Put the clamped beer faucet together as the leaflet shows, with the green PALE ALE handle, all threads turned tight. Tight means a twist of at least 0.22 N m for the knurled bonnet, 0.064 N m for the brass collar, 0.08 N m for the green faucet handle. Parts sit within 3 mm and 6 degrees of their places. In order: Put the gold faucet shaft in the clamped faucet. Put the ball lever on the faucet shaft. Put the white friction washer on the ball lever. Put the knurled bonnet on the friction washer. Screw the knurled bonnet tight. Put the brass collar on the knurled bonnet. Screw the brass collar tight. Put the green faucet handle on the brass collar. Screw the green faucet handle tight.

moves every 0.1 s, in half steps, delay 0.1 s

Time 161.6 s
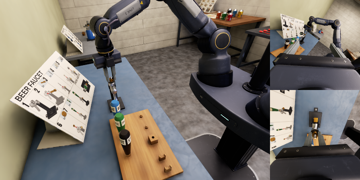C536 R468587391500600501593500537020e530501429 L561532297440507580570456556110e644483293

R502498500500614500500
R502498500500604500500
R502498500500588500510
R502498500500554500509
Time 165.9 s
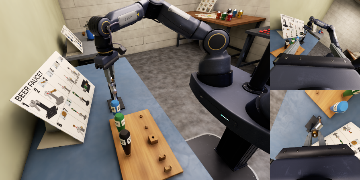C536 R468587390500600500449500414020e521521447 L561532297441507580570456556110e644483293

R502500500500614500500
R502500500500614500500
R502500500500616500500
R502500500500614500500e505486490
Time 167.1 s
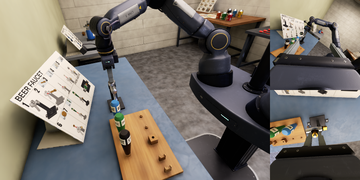C536 R468587390499600500488500599020e526509439 L561532297441507580570456556110e644483293

R502500500500614500500
R502500500500616500500
R502500500500614500500
R502500500500614500500
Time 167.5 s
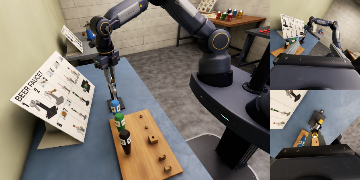C536 R468587390499600500572500569020e528504434 L561532297441507580570456556110e644483293

R502500500500616500500
R502500500500616500500
R502500500500608500510
R502500500500572500508
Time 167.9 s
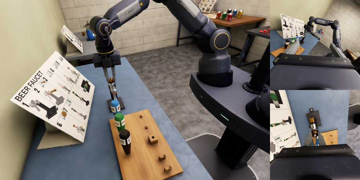C536 R468587390500600501600500503020e529502431 L561532297441507580570456556110e644483293

R502500500498534500500
R502500500498508500500
R502498504500490500500
R502498502500450500500
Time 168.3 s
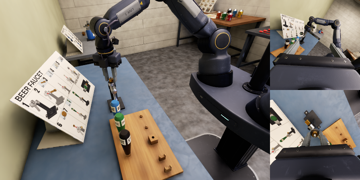C536 R468587390500600500595500470028e530501430 L561532297441507580570456556110e644483293

R502498502500410500500
R502498502500390500500
R502498502500386500500
R502500500500388500500
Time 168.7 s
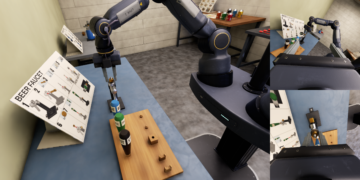C536 R468587390500600500597500524028e529503432 L561532297441507580570456556110e644483293

R502500500500384500500
R500498500500384500500
R502498502500384500500
R502498500498386500500
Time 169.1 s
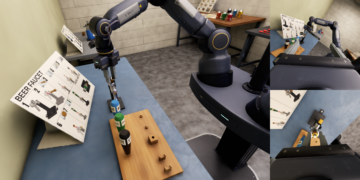C536 R468587390500600501548499588028e527506436 L561532297441507580570456556110e644483293

R502500500498384500500
R502498502500386500500
R502498502500386502500
R502500500498384500500
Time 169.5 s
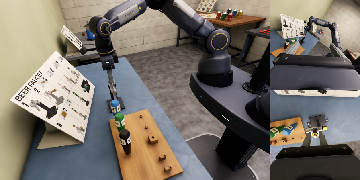C536 R468587390500600500468500595028e526510440 L561532297441507580570456556110e644483293

R502500500500384500500
R500498500500386500500
R502498500500386500500
R502498502500386500500
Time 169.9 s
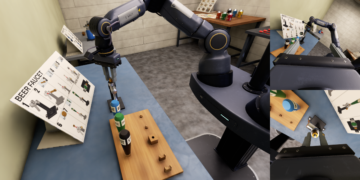C536 R468587390500600500404500529028e523515444 L561532297441507580570456556110e644483293

R502500502500386500500
R502500500500386500500
R502498500498386500500
R502498500500386500500
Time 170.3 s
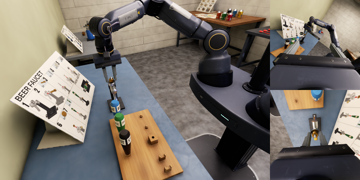C536 R468587390500600500409500458028e522518446 L561532297441507580570456556110e644483293

R502500500500394500487
R502498500500430500500
R502498502500470500500
hold
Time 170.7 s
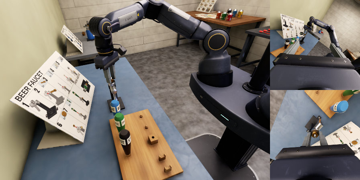C536 R468587390500600500458500409028e521521448 L561532297441507580570456556110e644483293

R502500500500498500500
hold
hold
R502500500500500500493
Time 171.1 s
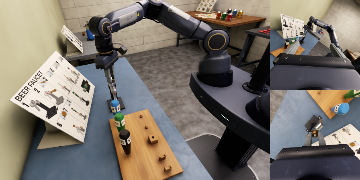C536 R468587390500600500461500408020e521521448 L561532297441507580570456556110e644483293

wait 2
R502500500500546500504
R502500500500594500500
R502500500500612500500
R502500500500612500500
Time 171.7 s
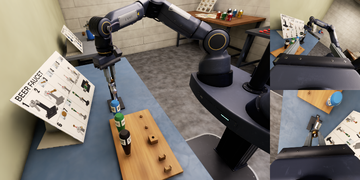C536 R468587390500600500426500432020e521520447 L561532297441507580570456556110e644483293

R502500500500614500500
R502500500500616500500
R502500500500616500500
R502500500500616500500
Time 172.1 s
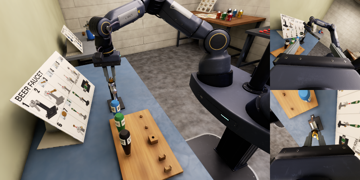C536 R468587390500600500402500519020e524514444 L561532297441507580570456556110e644483293

R502500500500616500500
R502500500500614500500
R502500500500614500500
R502500500500616500500
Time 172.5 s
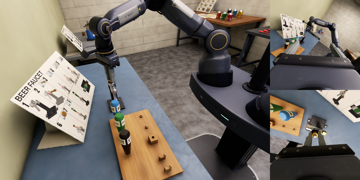C536 R468587390500600500439500579020e525511441 L561532297441507580570456556110e644483293

R502500500500616500500
R502500500500612500500
R502500500500614500500
R502500500500614500500
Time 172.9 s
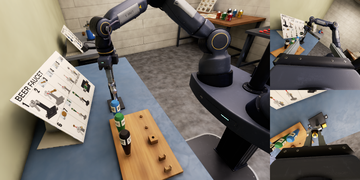C536 R468587390500600500518500598020e527507438 L561532297441507580570456556110e644483293

R502500500500616500500
R502500500500612500500
R502500500500614500500
R502500500500614500500
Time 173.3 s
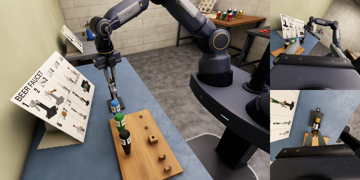C536 R468587391500600500585500553020e528504434 L561532297441507580570456556110e644483293

R502500500500614500500
R502500500500608500510
R502500500500570500509
R502500500500534500500
